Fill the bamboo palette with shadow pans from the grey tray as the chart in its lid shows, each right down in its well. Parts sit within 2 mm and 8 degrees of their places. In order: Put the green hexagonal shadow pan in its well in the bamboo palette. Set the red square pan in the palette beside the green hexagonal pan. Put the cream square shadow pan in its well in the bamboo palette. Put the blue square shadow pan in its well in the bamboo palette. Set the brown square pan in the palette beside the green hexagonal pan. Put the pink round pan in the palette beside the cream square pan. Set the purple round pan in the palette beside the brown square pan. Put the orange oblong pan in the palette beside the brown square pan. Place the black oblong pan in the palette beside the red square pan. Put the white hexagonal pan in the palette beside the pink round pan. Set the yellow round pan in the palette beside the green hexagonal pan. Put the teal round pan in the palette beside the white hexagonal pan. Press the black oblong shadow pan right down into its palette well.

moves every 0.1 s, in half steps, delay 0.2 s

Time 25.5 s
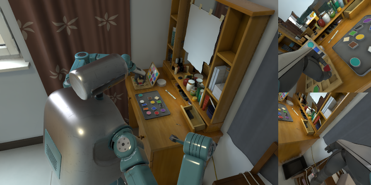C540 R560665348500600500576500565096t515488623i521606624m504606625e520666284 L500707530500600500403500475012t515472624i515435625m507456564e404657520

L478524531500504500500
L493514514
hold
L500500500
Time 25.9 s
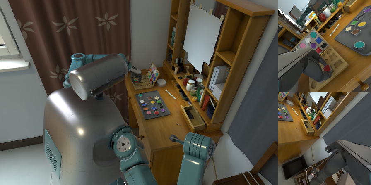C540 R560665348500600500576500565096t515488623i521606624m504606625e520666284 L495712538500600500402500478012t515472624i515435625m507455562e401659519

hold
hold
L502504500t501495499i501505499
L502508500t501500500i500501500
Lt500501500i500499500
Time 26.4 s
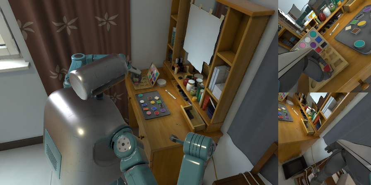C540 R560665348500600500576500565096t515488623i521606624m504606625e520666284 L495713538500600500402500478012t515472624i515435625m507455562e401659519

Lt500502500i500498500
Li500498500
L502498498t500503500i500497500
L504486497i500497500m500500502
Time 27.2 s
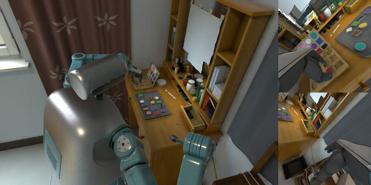C540 R560665348500600500576500565096t515488623i521606624m504606625e520666284 L497709535500600500404500473019t516477624i515430625m507456567e402658520

L566488427500462500500m500500505e578488504
L570494424500462500500m500501503e590488500
L570498424500462500500m500500502e598494492
L568504425500462500500e605500484
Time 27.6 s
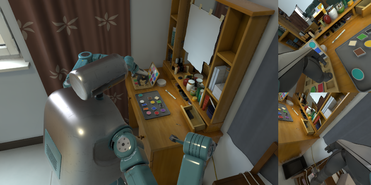C540 R560665348500600500576500565096t515488623i521606624m504606625e521666284 L511706520500600500413500450019t516477624i515429626m506457573e417655520

L568508425500462500500e609502475
L566516427500464500500e610506467
L559520432500466498500e600510461
L543524450500474500500
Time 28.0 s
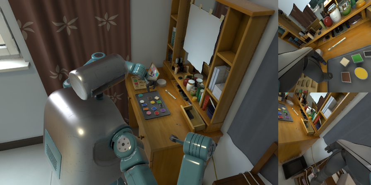C540 R560665348500600500576500565096t515488623i521606624m504606625e520666284 L525707504500600500430500429019t516477624i515429626m506457574e440656515

L526522470500482500500
L512514487
hold
hold
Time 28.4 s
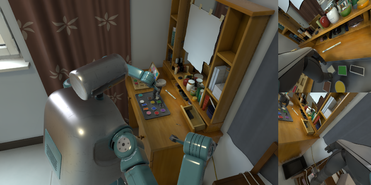C540 R560665348500600500576500565096t515488623i521606624m504606625e521666284 L532712496500600500441500419019t516477624i515429626m506457574e452658510

L500500500
hold
L500506500
L500518500
L500524498
L500522498
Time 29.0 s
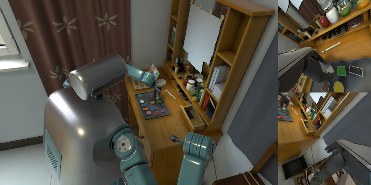C540 R560665348500600500576500565096t515488623i521606624m504606625e521666284 L532713496500600500441500419019t516477624i515429626m506457574e451659510

L500514500
hold
hold
hold
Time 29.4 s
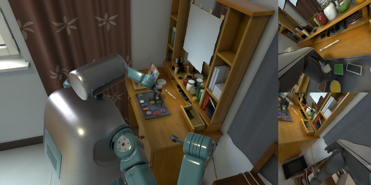C540 R560665348500600500576500565096t515488623i521606624m504606625e521666284 L532717496500600500441500419019t516477624i515429626m506457574e452661509

Lt499495500i500506500
hold
Li500506500
Lt500496500i500506500
Lt501498499i501504499
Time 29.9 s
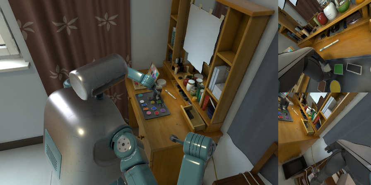C540 R560665348500600500576500565096t515488623i521606624m504606625e521666284 L532716496500600500441500419013t515473624i515433626m506457574e452661509

Lt501494499i501507498m500500498
Lt501490497i502511496m500500497
Lt501489497i501510497m500500497
L500492500t501488497m500500497
L500478500m500500497
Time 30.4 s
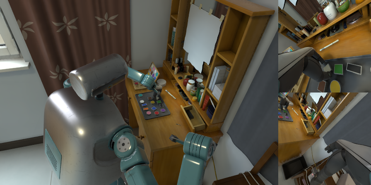C540 R560665348500600500576500565096t515488623i521606624m504606625e521666284 L532717496500600500441500419012t515473624i516436625m506456572e452661509

L491462514500492500500m500500497
L476450540500480500500
L459454568500468500500m500500497e465472520
L449474586500464500500e455480522
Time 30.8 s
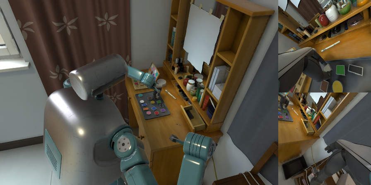C540 R560665348500600500576500565096t515488623i521606624m504606625e521666284 L531711498500600500444500417012t515473624i515436625m506456568e450658511

L445490597500462500500e452492522
L447498601500462500500m500500497e457498517
L455500605500464502500e466500513
L463498608500464500500e477500509
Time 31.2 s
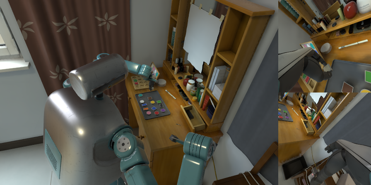C540 R560665348500600500576500565096t515488623i521606624m504606625e520666284 L520706517500600500468500405012t515473624i515436625m507456566e440655515

L472502610500462500500m500499499e493502504
L481502612502462500500e509502496
L486508609502464500500e525504491
L487520603502466500500
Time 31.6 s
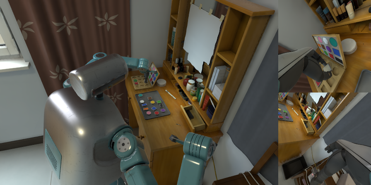C540 R560665348500600500576500565096t515488623i521606624m504606625e520666284 L513706540500600499495499400012t515472624i515435625m507456563e438656516

L489530584502470502500
L491530557502478502500
L496520527502488500500
L498510509
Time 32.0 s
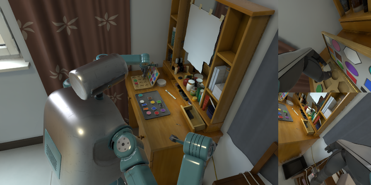C540 R560665348500600500576500565096t515488623i521606624m504606625e520666284 L510710560500600499518500402012t515472624i515435625m507455563e445658513

L500504502
hold
hold
hold
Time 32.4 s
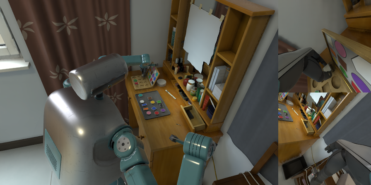C540 R560665348500600500576500565096t515488623i521606624m504606625e520666284 L509712562500600500521500402012t515472624i515435625m507455563e445659513

hold
L502504500t500494499i501505499
L504508501t500501500i500501500
Li500499500
L502502500t500502500i500498500
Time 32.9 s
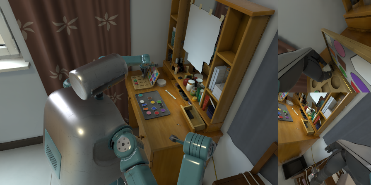C540 R560665348500600500576500565096t515488623i521606624m504606625e520666284 L510713562500600500521500402013t515473624i515435625m507455563e446660512

Lt500502500i500498500
L500498500t500502500i500497500
L502486498t500502500i500497500m500500501
L501472487500502500500m500501505
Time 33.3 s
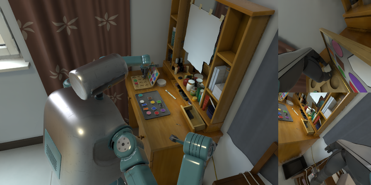C540 R560665348500600500576500565096t515488623i521606624m504606625e520666284 L510713562500600500521500402017t515476624i515432625m507455563e446660512

L507468458500512500500i500498500m500502507
L513472426500526500500m500502508
L517480405500534500500m500500506e466484515
L517488394498536500500e476486511
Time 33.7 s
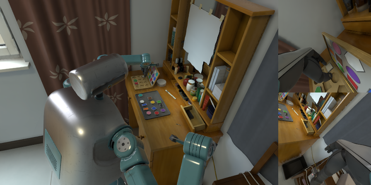C540 R560665348500600500576500565096t515488623i521606624m504606625e520666284 L512708554500600500512500401018t515477624i515429625m507457570e442657514

L518494390498536500500e485494505
L518498392498536500500m500500502e494498501
L518500392498536500500e504498499
L518502392498536500500e510500498
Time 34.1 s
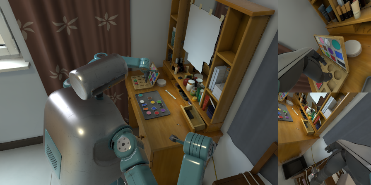C540 R560665348500600500576500565096t515488623i521606624m504606625e520666284 L515706531501600501486501401019t515477624i515429625m507457573e439655516

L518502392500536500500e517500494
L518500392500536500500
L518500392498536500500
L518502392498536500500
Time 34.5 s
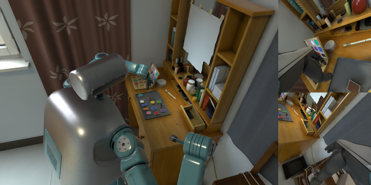C540 R560665348500600500576500565096t515488623i521606624m504606625e521666284 L519706508501600501460501408019t515477624i515429625m507457574e442655515

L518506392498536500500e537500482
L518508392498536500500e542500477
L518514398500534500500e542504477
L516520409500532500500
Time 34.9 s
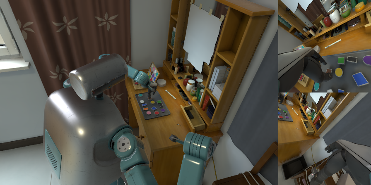C540 R560665348500600500576500565096t515488623i521606624m504606625e520666284 L523707485500600500438500422019t515477624i515429625m507457574e449656511

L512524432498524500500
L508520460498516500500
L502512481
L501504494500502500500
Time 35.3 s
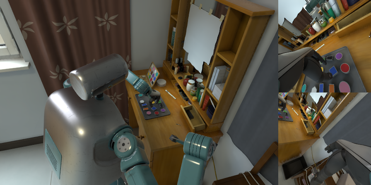C540 R560665348500600500576500565096t515488623i521606624m504606625e521666284 L525711471500600500425500434019t515477624i515429625m507457574e455658507

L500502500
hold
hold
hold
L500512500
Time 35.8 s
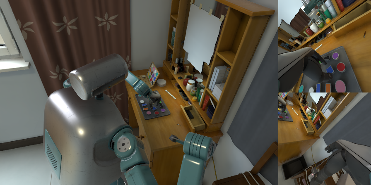C540 R560665348500600500576500565096t515488623i521606624m504606625e521666284 L525712470500600500424500435019t515477624i515429625m507457574e456659507

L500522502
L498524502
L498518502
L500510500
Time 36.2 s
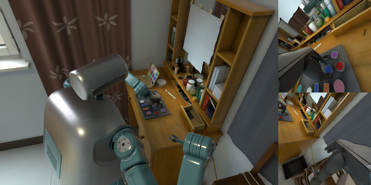C540 R560665348500600500576500565096t515488623i521606624m504606625e521666284 L525715470500600500424500435019t515477624i515429625m507457574e456661507

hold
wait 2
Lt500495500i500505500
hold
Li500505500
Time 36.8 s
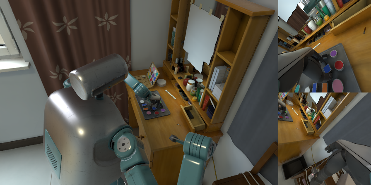C540 R560665348500600500576500565096t515488623i521606624m504606625e521666284 L525717470500600500424500435019t515477624i515429625m507457574e456662507

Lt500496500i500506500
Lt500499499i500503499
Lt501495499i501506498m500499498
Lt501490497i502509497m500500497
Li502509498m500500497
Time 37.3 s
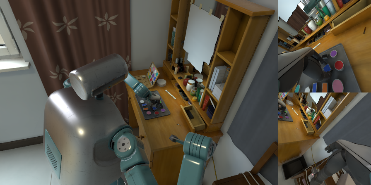C540 R560665348500600500576500565096t515488623i521606624m504606625e521666284 L525717470500600500424500435013t515473624i515434626m507457574e456662507

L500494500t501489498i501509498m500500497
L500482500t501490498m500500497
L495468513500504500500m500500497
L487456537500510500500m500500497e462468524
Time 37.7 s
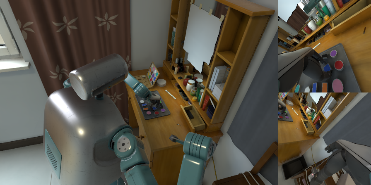C540 R560665348500600500576500565096t515488623i521606624m504606625e521666284 L525716470500600500424500435011t515472624i516434625m507456570e456661507

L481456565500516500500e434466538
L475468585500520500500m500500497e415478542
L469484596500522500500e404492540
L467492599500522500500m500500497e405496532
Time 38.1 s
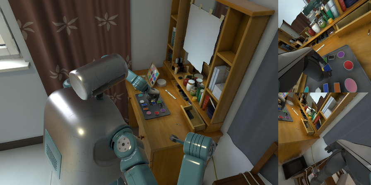C540 R560665348500600500576500565096t515488623i521606624m504606625e520666284 L523707480500600500419500442011t515471624i515434625m507456567e443655514

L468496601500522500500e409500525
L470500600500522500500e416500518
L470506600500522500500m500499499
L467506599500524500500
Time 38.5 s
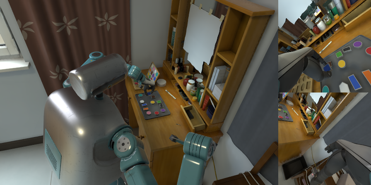C540 R560665348500600500576500565096t515488623i521606624m504606625e520666284 L516706501500600500410500455011t515471624i515434625m507456564e424655520

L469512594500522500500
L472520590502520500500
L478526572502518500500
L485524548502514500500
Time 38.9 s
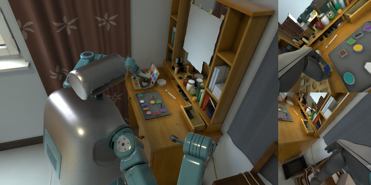C540 R560665348500600500576500565096t515488623i521606624m504606625e520666284 L509708521500600499404500470012t515471624i515434625m507455563e413657520

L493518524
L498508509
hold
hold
